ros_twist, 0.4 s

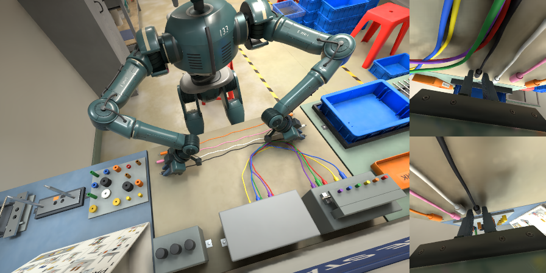R 403 -311 820, -3 -69 -72, 100 -3 -1, 20. L 421 292 819, 12 69 -72, -99 17 -1, 20. Base. Camera 781 -130 1538, -57 3 -82, 25 96 -14

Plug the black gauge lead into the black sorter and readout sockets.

right_twist: {linear: {x: 0.000, y: 0.000, z: -0.009}, angular: {x: 0.00, y: 0.00, z: 0.00}}
right_gripper: {position: 0.020}
left_twist: {linear: {x: 0.000, y: -0.002, z: -0.012}, angular: {x: 0.00, y: 0.00, z: 0.00}}
left_gripper: {position: 0.020}
cmd_vel: {linear: {x: 0.000, y: 0.000}, angular: {z: 0.000}}
